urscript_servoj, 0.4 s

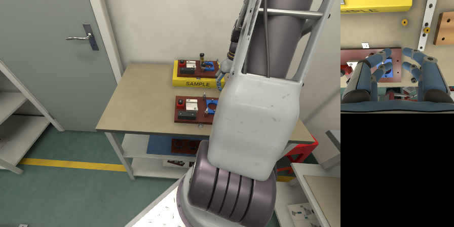R joints 57 30 109 1 41 75, 579 -441 95, 1 0 -100, -68 -73 -1, 23, tips 18 -19 147, 18 20 147, -18 19 146, -18 -19 147. Torso joints 373. Base. Camera 287 141 543, 53 -42 -74, -63 -78 0
servoj([1.0027, 0.5151, 1.9050, 0.0135, 0.7130, 1.3071])
rq_move(208)
set_thumb([0.018, -0.019, 0.147])
set_index([0.018, 0.020, 0.147])
set_middle([-0.018, 0.019, 0.146])
set_ring([-0.018, -0.019, 0.147])
set_torso([0.373])
set_base([0.000, 0.000, 0.0000])

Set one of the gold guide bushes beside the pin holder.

servoj([1.1121, 0.6466, 1.7376, 0.0086, 0.7460, 1.2016])
rq_move(209)
set_thumb([0.018, -0.020, 0.147])
set_base([0.000, 0.000, -0.0001])
